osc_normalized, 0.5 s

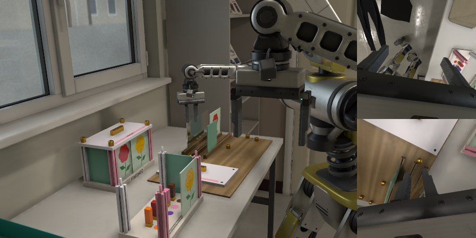R 283 -552 202, 0 0 -100, 100 -9 0, 24. L 379 301 413, 0 0 -100, 71 -71 0, 110. Base. Camera 686 859 626, -23 -93 -28, -97 25 -4

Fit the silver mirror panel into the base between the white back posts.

[-0.309, -0.683, -0.014, -0.003, -0.010, -0.571, 0.56, 0.000, 0.000, 0.000, 0.000, 0.000, 0.000, -1.00, 0.000, 0.000, 0.000]
